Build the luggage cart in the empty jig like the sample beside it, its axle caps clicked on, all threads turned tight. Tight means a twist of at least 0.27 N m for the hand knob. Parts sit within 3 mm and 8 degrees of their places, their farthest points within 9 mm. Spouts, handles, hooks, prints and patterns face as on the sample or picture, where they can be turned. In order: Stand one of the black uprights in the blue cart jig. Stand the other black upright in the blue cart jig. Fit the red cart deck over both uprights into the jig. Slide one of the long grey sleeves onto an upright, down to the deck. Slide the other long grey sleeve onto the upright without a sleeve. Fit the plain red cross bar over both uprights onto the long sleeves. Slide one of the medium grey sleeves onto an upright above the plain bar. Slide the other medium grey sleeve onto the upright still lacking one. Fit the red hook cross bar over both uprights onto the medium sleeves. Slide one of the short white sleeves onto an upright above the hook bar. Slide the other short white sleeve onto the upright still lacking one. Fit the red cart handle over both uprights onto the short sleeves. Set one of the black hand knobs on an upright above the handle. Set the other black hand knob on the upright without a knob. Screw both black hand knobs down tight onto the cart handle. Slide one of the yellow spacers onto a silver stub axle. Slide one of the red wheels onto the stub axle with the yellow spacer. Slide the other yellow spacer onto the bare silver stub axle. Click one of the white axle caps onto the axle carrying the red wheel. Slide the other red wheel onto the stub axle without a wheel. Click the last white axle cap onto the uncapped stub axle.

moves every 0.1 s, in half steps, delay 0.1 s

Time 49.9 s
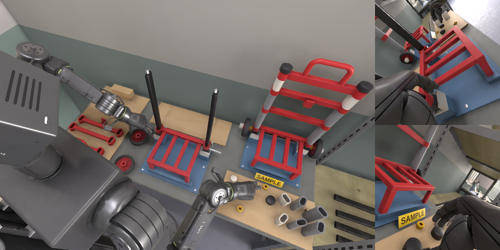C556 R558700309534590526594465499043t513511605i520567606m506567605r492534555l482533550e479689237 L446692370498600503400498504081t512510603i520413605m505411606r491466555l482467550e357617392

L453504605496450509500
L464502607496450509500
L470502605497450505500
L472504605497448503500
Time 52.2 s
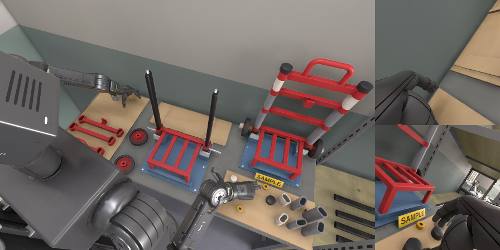C556 R558700309534590526594465499043t513511605i520567606m506567605r492534555l482533550e479690238 L428702421505600495430500428081t512510603i520413605m505411606r491466555l482467550e346621387

hold
R499496498 L499496498
R499486498e501486502 L499488498e502488501
R499472498e501472502 L499472498e502472501
R499454498e501456502 L499454498e500456500
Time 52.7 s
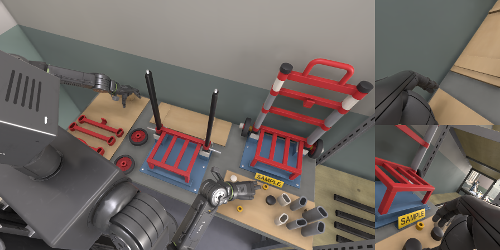C556 R558698309534590526594465499043t513511605i520567606m506567605r492534555l482533550e480688238 L428700421505600495430500428081t512510603i520413605m505411606r491466555l482467550e346620387

R499440498e503448503 L499438498e498446499
R499432498e505444503 L499432498e498442499
R499436498e505444503 L499434498e498442501
R499440498e502446501 L501440498e500444500
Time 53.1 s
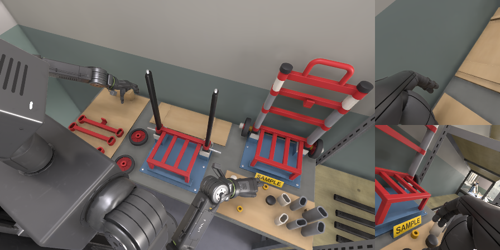C556 R558690309534590525594465499043t513511605i520567606m506567605r492534555l482533550e480682238 L427692421505600495430500428081t512510603i520413605m505411606r491466555l482467550e346613386

R499448498e501446502 L501446498e502446501
R499446498e501446502 L499444498e500446500
R499446498e501446502 L499446498e500446500
R499446498e501446502 L499446498e500446500
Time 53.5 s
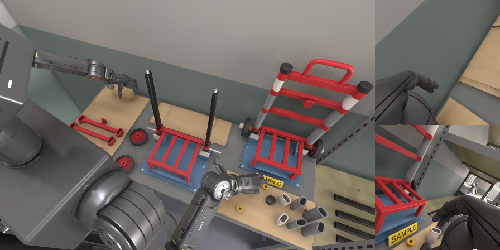C556 R558680309534590525594465499043t513511605i520567606m506567605r492534555l482533550e480671238 L428681421505600495430500428081t512510603i520413605m505411606r491466555l482467550e346602386

R501448498e501446502 L499448498e502446501
R501446498e501446502 L499446498e502446501
R501448498e501446502 L499446498e502446501
R499456498e498446501 L499454498e504450501
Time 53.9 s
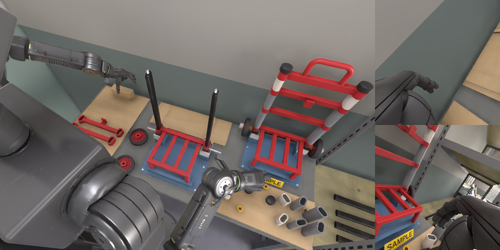C556 R559672309534590526594465499043t513511605i520567606m506567605r492534555l482533550e480664238 L428674422505600495430500428081t512510603i520413605m505411606r491466555l482467550e346596386

R499470498e498456499 L499470496e505462503
hold
L499494498
hold
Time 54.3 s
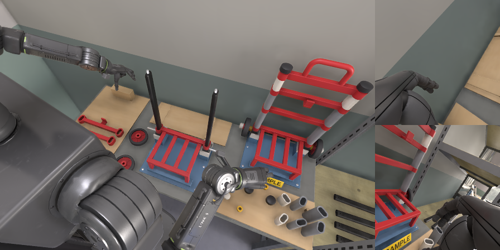C556 R558668309534590526594465499043t513511605i520567606m506567605r492534555l482533550e479657238 L427670421505600495430500428081t512510603i520413605m505411606r491466555l482467550e347589387

hold
B499499500
B494493503
B484482508
B473470513
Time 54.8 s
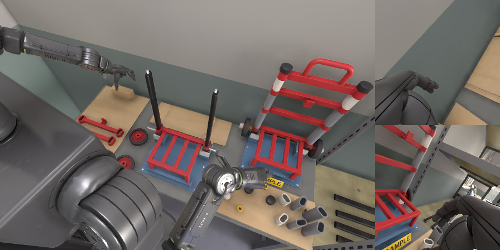C556 R559667308534590525593464500043t513511605i520567606m506567605r492534555l482533550e481657234 L427670420505600494431500428081t512510603i520413605m505411606r491466555l482467550e346589382

B465461516
B461456518
B461456519
B464459518
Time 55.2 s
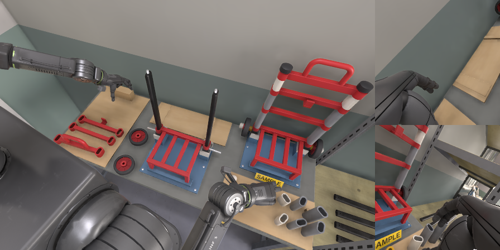C556 R563667295533590527593465503043t513511605i520567606m506567605r492534555l482533550e487657220 L427669401505600495434500425081t512510603i520413605m505411606r491466555l482467550e347589363

L500504506 B471467515
B480477510
B491490505
hold
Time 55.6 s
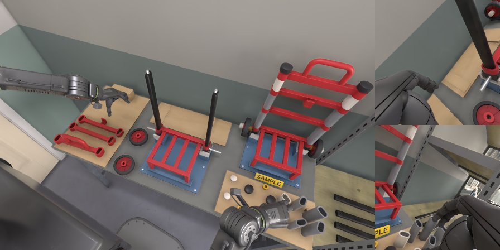C556 R568668282532590529593465507043t513511605i520567606m506567605r492534555l482533550e495657205 L427669382505600496437500422081t512510603i520413605m505411606r491466555l482467550e349589341

hold
hold
hold
hold
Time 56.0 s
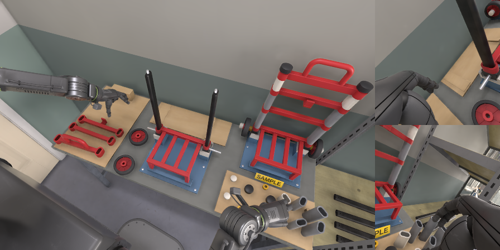C556 R567667284532590528593465508043t513511605i520567606m506567605r492534555l482533550e495657205 L426670384506600495437500422081t512510603i520413605m505411606r491466555l482467550e349589342

hold
hold
hold
R503502497502504499500t500498500i500502500m500502500
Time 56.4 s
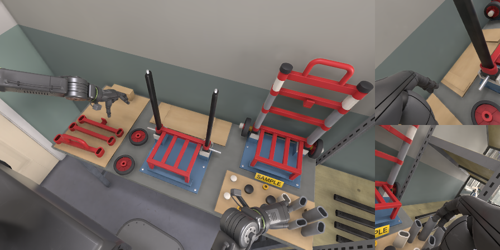C556 R567667283532590529593465507043t513511605i520567606m506567605r492534555l482533550e495657205 L426669383506600496437500422081t512510603i520413605m505411606r491466555l482467550e349589342

R510504491502510499500t500495500i500505500m500505500
R520508482506518500500e502502508
R529510478508526500500e510502508
R538516473510534499500e510504514
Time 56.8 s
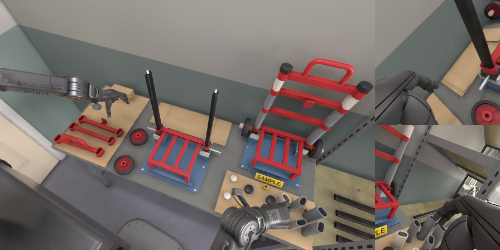C556 R569668282534590528594465501051t513507605i520571606m506571605r492534555l482533550e494657206 L426669383506600495437500422081t512510603i520413605m505411606r491466555l482467550e349589342

R546518471512540499500e510506522
R548520471514544498500e511506526
R548520471514546496500e507508535
R545520474515546496500e500512546
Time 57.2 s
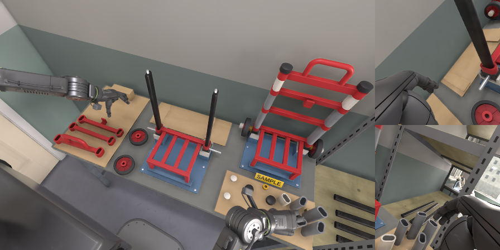C556 R576671278540588526591465479052t513507605i520572606m506571605r492534555l482533550e496658209 L426669383506600495437500422081t512510603i520413605m505411606r491466555l482467550e349589342

R541520477517546495500e494514555
R538520480517546495500
R535518483519546495500
R534518487519546493500
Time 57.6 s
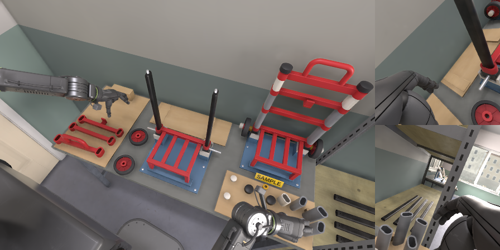C556 R583674274548584523582466453052t513507605i520572606m506571605r492534555l482533550e495660218 L426669383506600495437500422081t512510603i520413605m505411606r491466555l482467550e349589342

R532518489521546492500e491508575
R529518492521544492500e493506576
R528518495521544492500
R526518495521544492500
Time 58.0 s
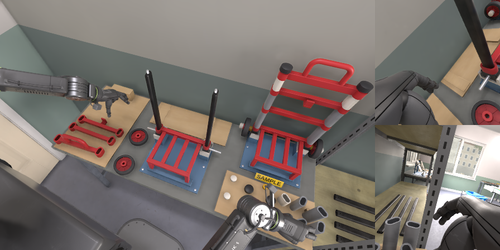C556 R589677272557580519566470431052t513507605i520572606m506571605r492534555l482533550e494661230 L426669383506600495437500422081t512510603i520413605m505411606r491466555l482467550e349589342

R526516497521544492500
R524516498521544492500
R525514500521544492500
R523516500521544492500e519486573
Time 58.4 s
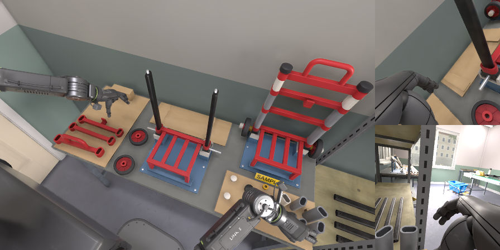C556 R593680272563576514548476416052t513507605i520572606m506571605r492534555l482533550e495661238 L426669383506600495437500422081t512510603i520413605m505411606r491466555l482467550e349589342

R523516502521544492500
R521516503521544492500
R524516504521544494500
R526518504521542494500
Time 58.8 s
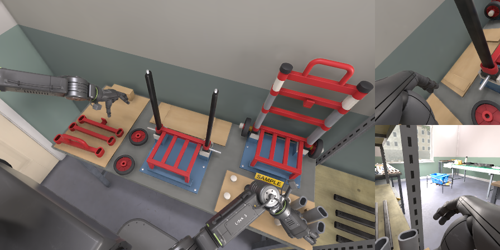C556 R597683272570572506522486403052t513507605i520572606m506571605r492534555l482533550e500658251 L426669383506600495437500422081t512510603i520413605m505411606r491466555l482467550e349589341

R527520501519540495500e541472562
R529522501517534495500e537470561
R529524501514528496500e536468557
R529524501510518497500e533470545
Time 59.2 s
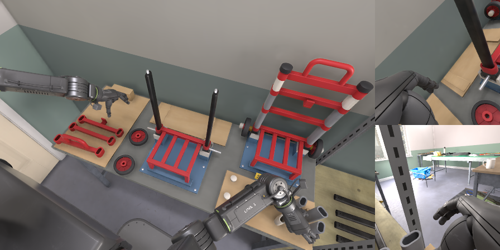C556 R602686273572569498500497400052t513507605i520572606m506571605r492534555l482533550e506653261 L426669383506600495437500422081t512510603i520413605m505411606r491466555l482467550e349589341

R524522498506512498500e529476530
R516514498e519486518
Re510492508
hold
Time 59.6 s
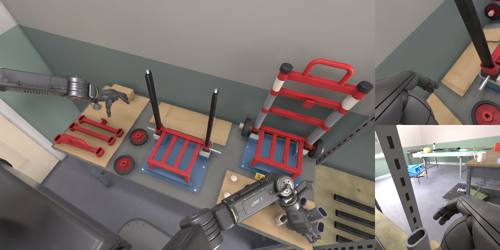C556 R605689273573569495494500400052t513507605i520572606m506571605r492534555l482533550e509651264 L426669383506600495437500422081t512510603i520413605m505411606r491466555l482467550e349589341

hold
hold
R507506496
R513512494500498500500e512492507
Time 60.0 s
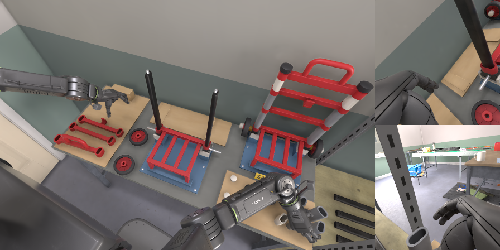C556 R606690273573569495493500400052t513507605i520572606m506571605r492534555l482533550e510650264 L426669383506600495437500422081t512510603i520413605m505411606r491466555l482467550e349589341

R521520494e521486511
R526526495e527484509
R528526497500498500500
R528526497
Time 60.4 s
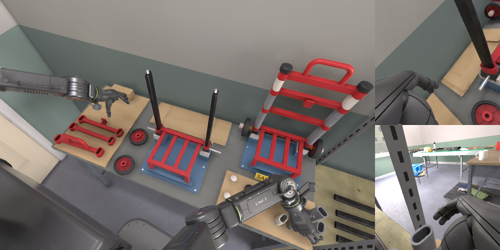C556 R609693273573569495494500400052t513507605i520572606m506571605r492534555l482533550e512649266 L426669383506600495437500422081t512510603i520413605m505411606r491466555l482467550e349589341

R524520496
R517516495
hold
hold
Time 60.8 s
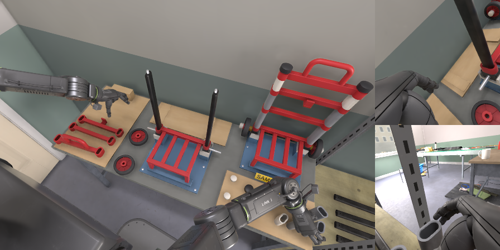C556 R613696272573569496495499400052t513507605i520572606m506571605r492534555l482533550e518646265 L426669383506600495437500422081t512510603i520413605m505411606r491466555l482467550e349589341

hold
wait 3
R500500500t500505500i500496500m500495500
R502500499
Ri500496500m500495500
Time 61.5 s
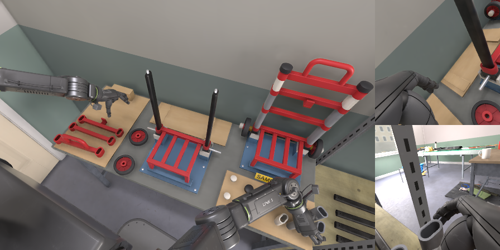C556 R613697272573569496495500400046t513510605i520569606m506568605r492534555l482533550e519646265 L426669383506600495437500422081t512510603i520413605m505411606r491466555l482467550e349589341

R501500498t500504500i500495500m500495500
Rt500504500i500495500m500495500
Rt500504500i500495500m500495500
R499500498t500504500i500494500m500495500
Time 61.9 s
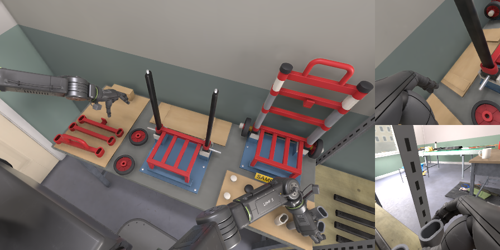C556 R614697272573569496495500400037t513513605i520563606m506563605r492534555l482533550e519646265 L426669383506600495437500422081t512510603i520413605m505411606r491466555l482467550e349589341

Rt500499500i500494500m499500500
Ri500494500m500501500
Ri500493500
R499492498t500507499i499498499m500497499
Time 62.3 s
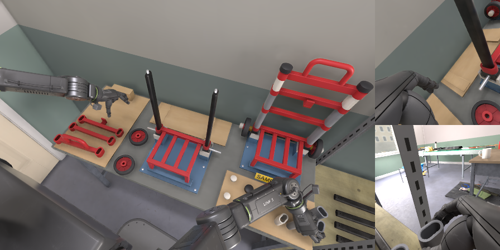C556 R614697272573569496495500400036t513512605i520557606m505563606r492534555l482533550e519646265 L426669383506600495437500422081t512510603i520413605m505411606r491466555l482467550e349589341

R499480498t500514498i499497499m500494499r500500498l501500499
R499462498t501519497i499495498m500491498l501500498
R499442496500498500500t501514497i499494498m500491497r500500497
R497428497500492500500t501513497i499492498m499489497l501500498
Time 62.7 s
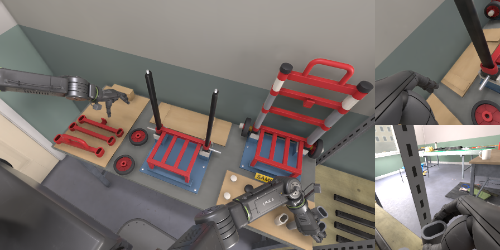C556 R614692272572569496495500400028t513518604i520555605m506561605r492534553l482533548e517647266 L426669383506600495437500422081t512510603i520413605m505411606r491466555l482467550e349589341

R493422496500482500500r500500498l501500498
R492420494499472498500t500514497i500495499r500500498
R488420495498462499500r500500498l500500498e450534466
R488420493498454499500e459538447
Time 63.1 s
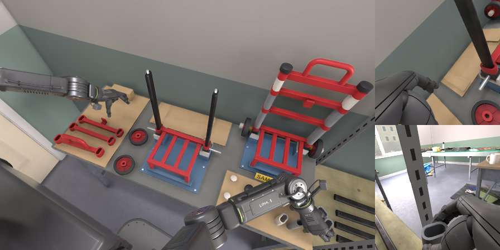C556 R613681272572569504505500400027t513517604i520553605m505560605r492534551l483533546e511649265 L426669383506600495437500422081t512510603i520413605m505411606r491466555l482467550e349589341

R488422495497450497500r500500498l500500498e471538429
R488426495498448499500e477534429
R488428495498448499500e481526437
R486432495498448499500r500501498l500501499e487520441
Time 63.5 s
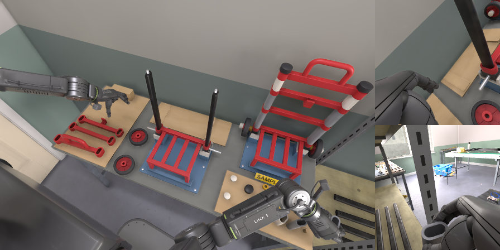C556 R610668272568569524535498406027t513517604i520553605m504560605r492533549l482533544e505656253 L426669383506600495437500422081t512510603i520413605m505411606r491466555l482467550e349589341

R487434497499450498500e493516444
R487436497499450498500
R487436499499450498500
R486436504498448499500
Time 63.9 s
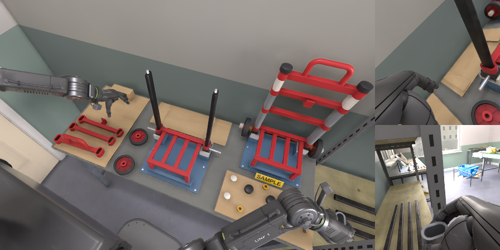C556 R608657273560569542559497420027t513517604i520553605m504560605r492534548l482534543e504659244 L426669383506600495437500422081t512510603i520413605m505411606r491466555l482467550e349589341

R483436507498448499500
R480436511498448501500
R479438516499448502500
R476438519499448502500
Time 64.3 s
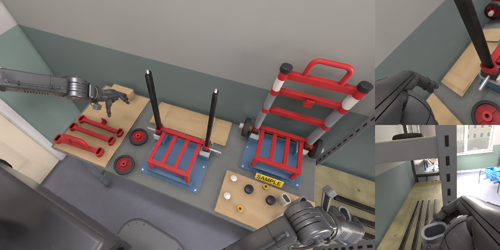C556 R605647275546569556580496440027t513517604i520553605m504560605r492534548l482534543e508659236 L426669383506600495437500422081t512510603i520413605m505411606r491466555l482467550e349589341

R475438523499448502500t499515497m501490497r500501499l500501500e548486454
R474438526499450502500e551482460
R474438527499450504500e564474446
R473438532499450504500t499514497i499495499m500490497r499501500l500501500e583456414
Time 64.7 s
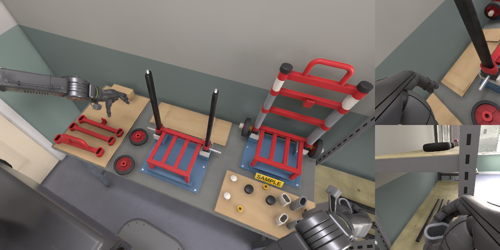C556 R600638280528570565593497464010t512528603i520550604m506552603r492535547l482535543e516656229 L426669383506600495437500422081t512510603i520413605m505411606r491466555l482467550e349589342

R470440535500448506500t501507498i499495499m499496500e593440397
R467442538498448507500i499495499m499497500e592430403
R465442540498448507500t500495503i501501502m500501503r500498508l501498507e587424421
R466442544498450507500t500495503i501502502m501500502e584418434
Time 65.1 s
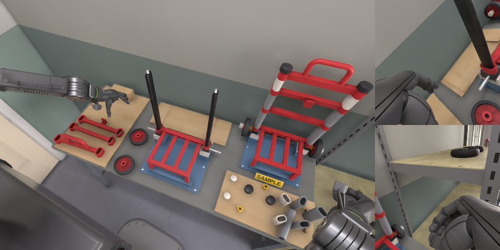C556 R595629285509572569599499488000t513534601i519545603m505548603r491536547l482535543e527649217 L427669383506600495437500422081t512510603i520413605m505411606r491466555l482467550e349589342

R465440548500450508500t500497503i501500502m501499502e584410443
R464442551500450508500t500502501i500496500m500496500e582400451
R462440551498450509500t500504500i500495500m500495500r500500501e579392461
R460440554498450509500t500505500i500495500m500495500e575384470
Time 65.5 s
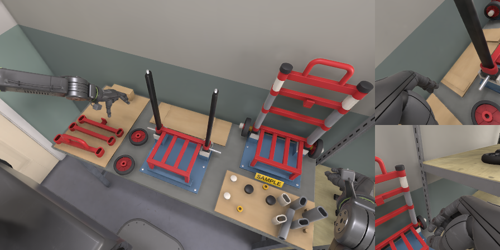C556 R588619295484573567598502520001t513531604i520544605m505546605r491534555l482533550e543632205 L427669383506600495437500422081t512510603i520413605m505411606r491466555l482467550e349589342

R461440556498450509500t500504500i500497500m500496500e573374479
R460440558498450509500t500504500e569362486
R458440561498450509500t500503499i499497499m499498499e560366501
R456440561500450508500t501510497i499495498m499495498r500500498l500500499e552372517
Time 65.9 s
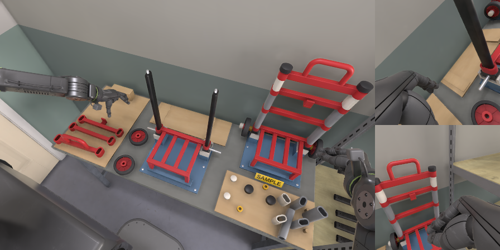C556 R580610304463573558588507547000t512534605i520542605m505543605r491534555l482533550e554611203 L427669383505600495437500422081t512510603i520413605m505411606r491466555l482467550e349589342

R458440559500452508500t501505498i499498499m500497499l500500498e543400538
R460440558500454508500r500500497e534454567
R458438559500454508500m500498499l500500498e528494598
R451438565502452508500r500501498l500500498e524508614
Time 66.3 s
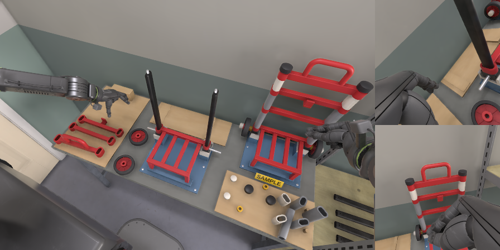C556 R573601313446571545572512568000t512534604i519540605m505542605r491534553l482533548e561600211 L426669383505600496437500422081t512510603i520413605m505411606r491466555l482467550e349589342

R444436569502450506500e519500619
R440436570501448504500r500501499e516480616
R435436569501448504500e510472615
R431436568503450503500t501505499i501500500e506456610
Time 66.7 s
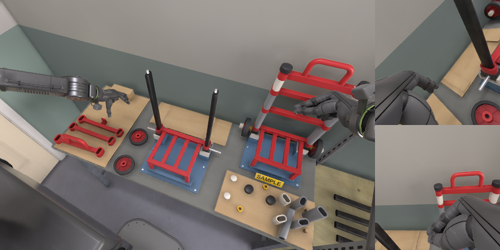C556 R563592324433569527549514586000t512534604i519540605m505542605r492535551l482533546e563599230 L427669383505600495437500422081t512510603i520413605m505411606r491466555l482467550e349589342

R425434569505450503500e501444605
R422434572506450500500e496426596
R416434572506450500500t501504498e490422594
R408434574510452499500e480422596 Le502498501
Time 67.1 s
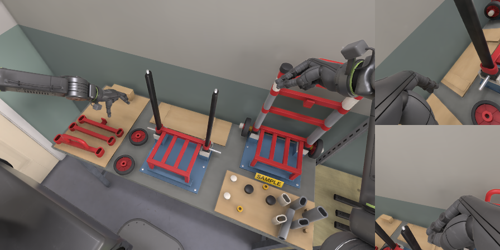C556 R551581335427568508523512597000t512534605i520540605m505542605r492535551l482533546e563589246 L427669383505600495437500422081t512510603i520413605m505411606r491466555l482467550e349589341

R400434576512452499500e470424599
R396446575514454498500e464434598
R397460573514456498500e457444596
R405486564512462499500e459460579
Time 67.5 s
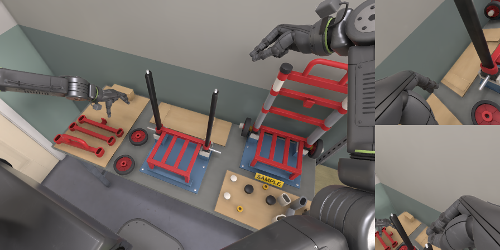C556 R537573346427568495499507600000t512534604i520540605m505541605r492535551l482533546e560580258 L426669383505600495437500422081t512510603i520413605m505411606r491466555l482467550e349589341

R419518554510466499500t501505499e463476565
R438546539508476500500e478494541
R461566525506484500500i499499500e491510519
R480568511e501518502
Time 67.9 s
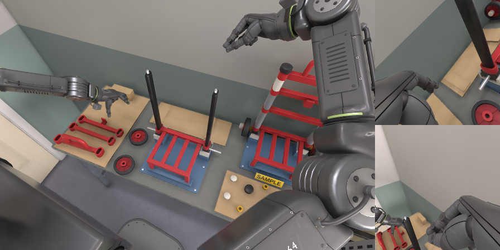C556 R523577355429569485480501598000t512534604i520540605m505541605r492535551l482533546e554575269 L426669384506600495437500422081t512510603i520413605m505411606r491466555l482467550e348589341

R494556502e504522499
R499538496
hold
R499508496
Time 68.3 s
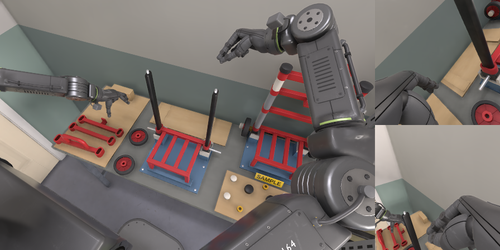C556 R523585356429569485479500598000t512535604i520541605m505541605r492535551l482533546e555578268 L426669383506600495437500422081t512510603i520413605m505411606r491466555l482467550e348589341

hold
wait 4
R499498496
R499496496
hold
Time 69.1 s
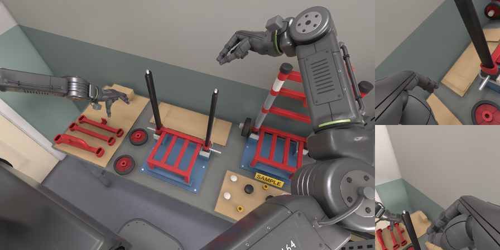C556 R523586356429569485479500598000t512535604i520541605m505541605r492535551l482533546e555578268 L426669383506600495437500422081t512510603i520413605m505411606r491466555l482467550e348589341

hold
hold
hold
R499486496
R499474496
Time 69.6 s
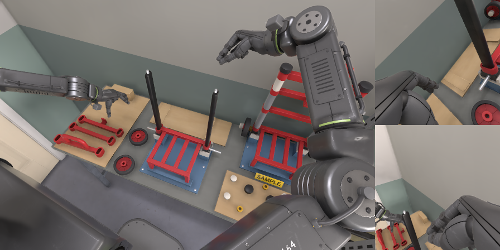C556 R523585356429569485479500598000t512535604i520541605m505541605r492535551l482533546e555578268 L426669383506600495437500422081t512510603i520413605m505411606r491466555l482467550e348589341

R499456496
R499448496
R499452496498506499500
R498464494493512498500
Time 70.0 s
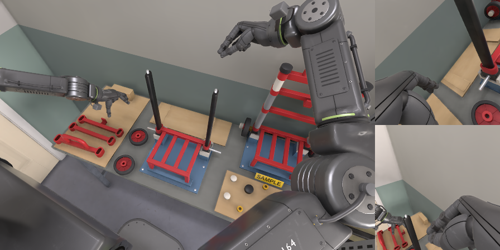C556 R523578355430569485479501598000t512535604i520541605m505541605r492535551l482533546e554575270 L426669383506600495437500422081t512510603i520413605m505411606r491466555l482467550e348589341

R498478492486520495500
R497488490482526494500
R497494490478530493500
R496500493476534494500e502470485
